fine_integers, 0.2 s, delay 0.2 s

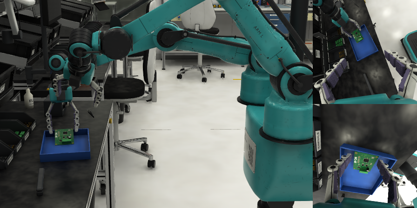R 776 -219 41, -4 16 -99, -98 -18 1, 81. L 678 30 232, 17 -58 -80, -96 9 -26, 112. Camera 450 1468 643, -2 -96 -29, -100 2 0
77596,-21875,4097,-23301,19490,2082,8110,67838,3036,23165,17788,-21086,8368,11200

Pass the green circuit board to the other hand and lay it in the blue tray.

77516,-21918,4077,-23304,19488,2082,5506,67848,3058,23163,17788,-21081,8366,11144
